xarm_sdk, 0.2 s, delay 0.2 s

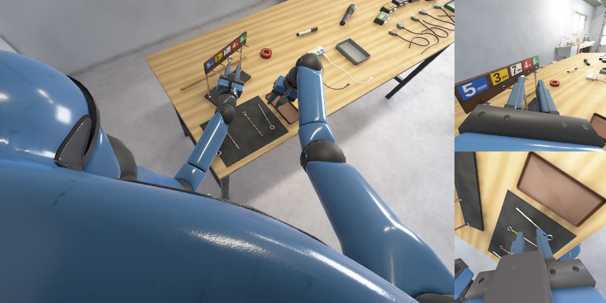R 648 70 98, 0 30 -96, 12 -95 -29, 27. L 668 269 185, 96 29 2, 28 -92 -28, 27. Camera 85 25 772, 37 17 -91, 42 -91 0
right.set_servo_cartesian([648.0, 70.5, 98.0, -162.9, -1.7, 6.6])
right.set_gripper_position(240)
left.set_servo_cartesian([668.5, 268.8, 185.3, -86.4, -73.8, -76.8])
left.set_gripper_position(240)

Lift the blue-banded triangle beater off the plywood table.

right.set_servo_cartesian([651.0, 80.9, 89.1, -165.1, -8.9, 16.8])
left.set_servo_cartesian([653.1, 252.4, 195.8, -77.0, -61.5, -96.8])
